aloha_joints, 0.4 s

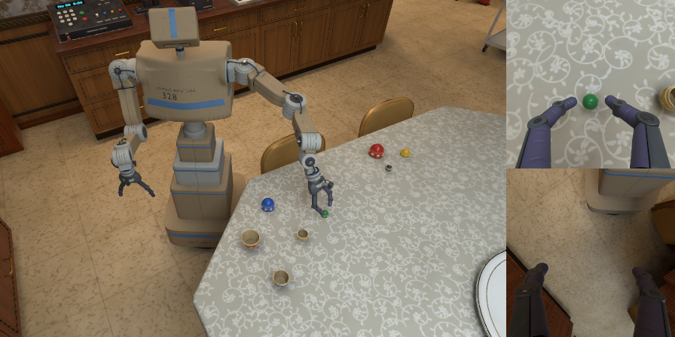R joints 28 -8 -3 89 -13 -115 -72, 432 -202 -4, 0 0 -100, 0 100 0, 126, tips 0 -74 146, 0 74 147. L joints 77 52 -78 46 -59 -25 -146, 525 634 50, 33 38 -87, 76 -66 0, 43, tips 0 30 146, 0 -29 147. Torso joints 441. Base. Camera 1421 380 1191, -70 -4 -71, -4 100 -1
[1.346, 0.914, -1.368, 0.799, -1.022, -0.435, -2.542, 0.34, 0.000, 0.030, 0.146, 0.000, -0.029, 0.147, 0.480, -0.136, -0.059, 1.555, -0.226, -2.014, -1.254, 1.00, 0.000, -0.074, 0.146, 0.000, 0.074, 0.147, 0.441, 0.000, 0.000, 0.000]

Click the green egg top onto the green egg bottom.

[1.346, 0.906, -1.371, 0.783, -1.016, -0.430, -2.550, 0.34, 0.000, 0.030, 0.146, 0.000, -0.029, 0.147, 0.481, -0.136, -0.059, 1.554, -0.226, -2.014, -1.254, 1.00, 0.000, -0.074, 0.146, 0.000, 0.074, 0.147, 0.441, 0.000, 0.000, 0.000]
